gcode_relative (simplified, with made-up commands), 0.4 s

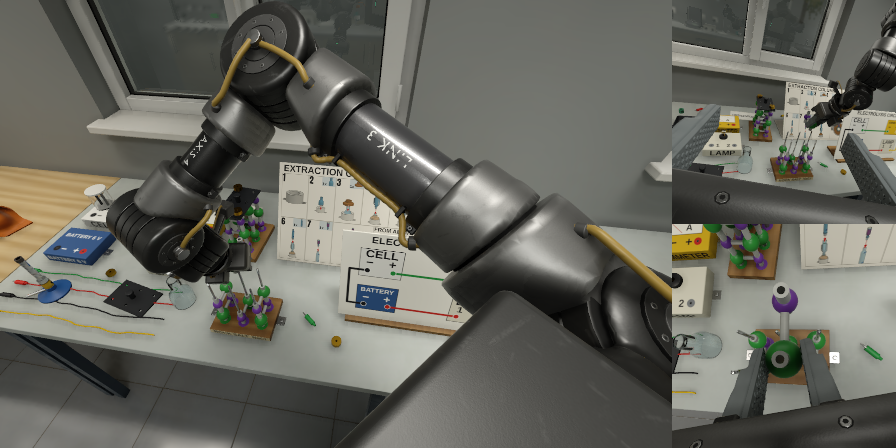R 561 -121 241, 46 -28 -84, -55 -83 -2, 30. L 510 321 453, 44 -89 -7, -90 -44 0, 110. Base. Head -38 44. Camera 115 -48 741, 57 -44 -69, -61 -79 0

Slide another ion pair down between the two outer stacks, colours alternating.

T1 G91 G1 X1.7 Y16.8 Z-14.3 A-0.3 B1.1 C-1.2 S23.9
